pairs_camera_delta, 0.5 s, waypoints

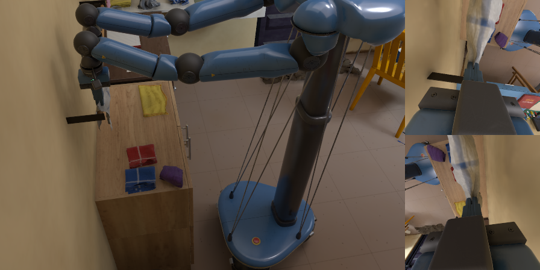R -382 -238 1400, -1 71 71, -98 12 -13, 2. L -352 -117 1289, -1 71 71, 98 -11 13, 2. Base. Camera 2124, 1 -71 -71

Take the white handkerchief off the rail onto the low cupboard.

R: position x=-1 y=+0 z=+0 grip=+3 | L: position x=-1 y=-5 z=-5 rotation rx=-0.1 ry=+0.0 rz=+0.0 grip=+3 | base forward=+0 left=+0 turn_left=+0.0
